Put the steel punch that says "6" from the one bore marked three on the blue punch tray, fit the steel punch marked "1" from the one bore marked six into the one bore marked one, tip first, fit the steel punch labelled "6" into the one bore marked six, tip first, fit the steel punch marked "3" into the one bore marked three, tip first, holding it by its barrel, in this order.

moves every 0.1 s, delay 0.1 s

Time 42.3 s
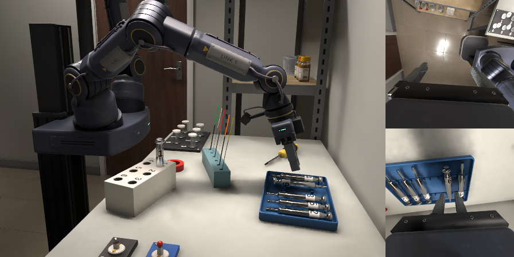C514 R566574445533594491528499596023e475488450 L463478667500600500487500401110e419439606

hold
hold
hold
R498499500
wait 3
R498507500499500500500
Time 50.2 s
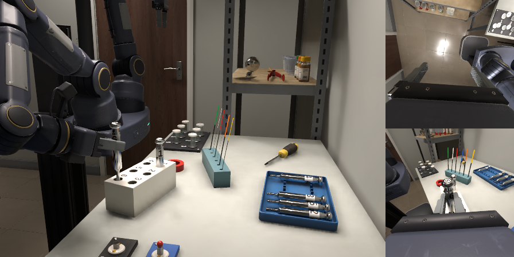C514 R460553423559534573578500437018e402480433 L463478667500600500487500401110e419439606

R499499501
hold
hold
R500502500
R499508500500501500500
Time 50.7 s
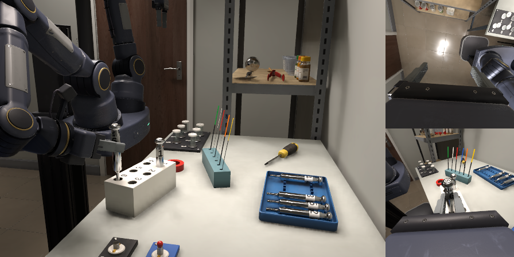C514 R460553423559534573578500437018e402480433 L463478667500600500487500401110e419439606

R499513500
R499515501
R500515501
R500515501
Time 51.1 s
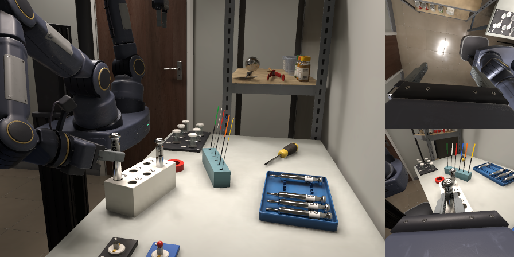C514 R460560423560534573577500436018e402484431 L463478667500600500487500401110e419439606

R499516500500500500500
R500514500
R499512500
R499508500
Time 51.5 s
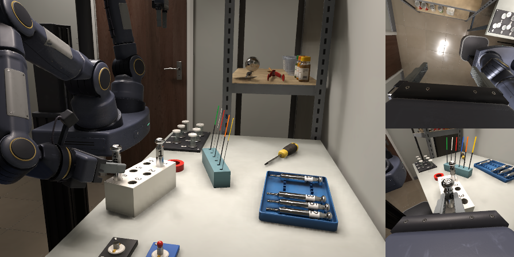C514 R460566423560534573577500436018e402489429 L463478667500600500487500401110e419439606

R499503500
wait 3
R500500500500500500510
R500499500500500500505
hold
hold
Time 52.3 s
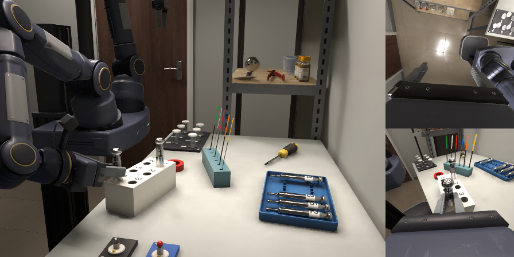C514 R460567423560534573577500436019e402490428 L463478667500600500487500401110e419439606

hold
hold
hold
hold
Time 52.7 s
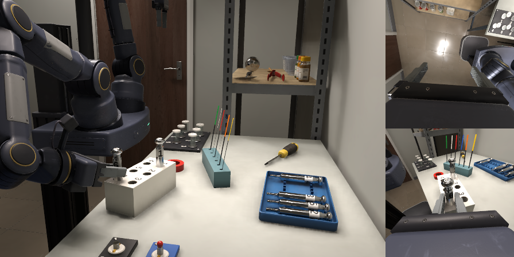C514 R460567423560534573577500436023e402490428 L463478667500600500487500401110e419439606

R494497495
R489492488
R487480482
R491468480
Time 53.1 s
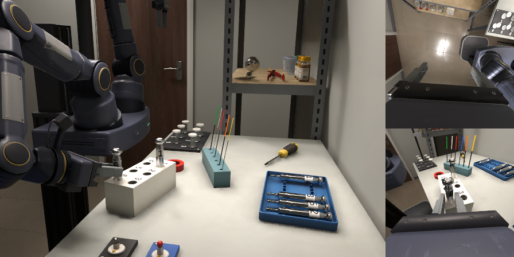C514 R457565419560534573577500436023e401489429 L463478667500600500487500401110e419439606

R506460483499501501500
R523460489499503502500
R538468495498507506500
R547477498497512510500
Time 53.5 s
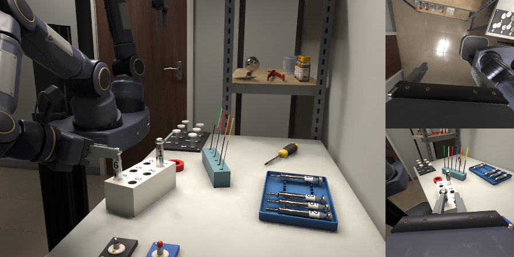C514 R461549412561536570575501434023e405481432 L463478667500600500487500401110e419439606

R551486502497514512500
R553491504496514512500
R555496505496514511500
R555499505496514511500
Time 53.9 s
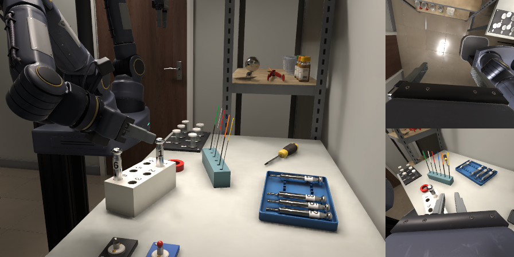C514 R484544413566551556560510421023e414470438 L463478667500600500487500401110e419439606

R555502506496514511500
R553504507496514511500
R555506508496514511500
R553507508496513511500
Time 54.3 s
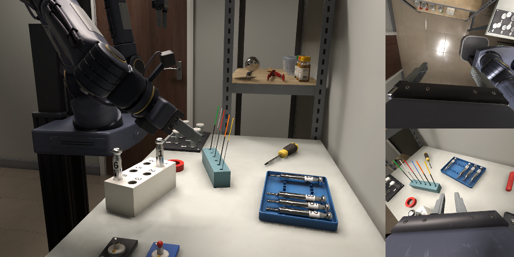C514 R507545415566564540541514410023e424467441 L463478667500600500487500401110e419439606

R554509508496513511500
R553511508495513511500
R552513509495513511500
R551515509496514511500
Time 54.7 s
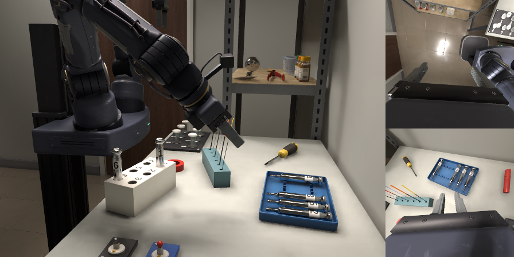C514 R530549418561576524521514403023e440467444 L463478667500600500487500401110e419439606

R550518509496514512500
R547520508496514512500
R546523509496514512500
R544526508495515512500
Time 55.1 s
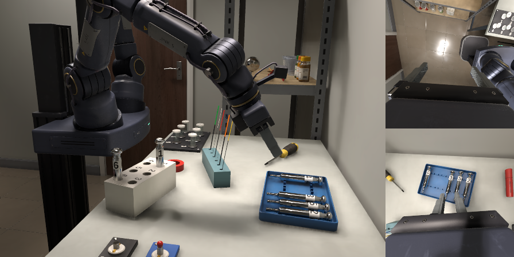C514 R551557421550586509499511401023e462473450 L463478667500600500487500401110e419439606

R538531507495515513500
R529533506495514512500
R516528503496511510500
R506520501497508507500
